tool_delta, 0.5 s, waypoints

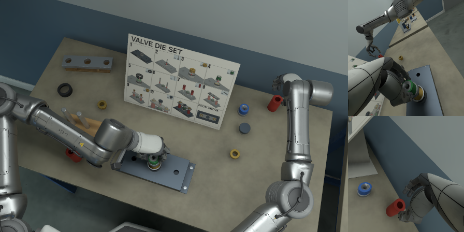R 407 1048 565, 0 100 0, -20 0 98, 49, tips 13 18 134, 26 83 136, 7 83 136, -11 43 71. L -75 1029 309, 1 100 -1, -100 1 -8, 29, tips 14 -25 134, 26 -70 136, 7 -71 135, -11 -47 60. Base. Camera 1157, 0 91 41, 100 1 0

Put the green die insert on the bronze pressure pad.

R500500500500500500499t500500500i500500500m500500500r500500499 L501502511500498500485t499479494i498513496m500508497r500500500 B500500500
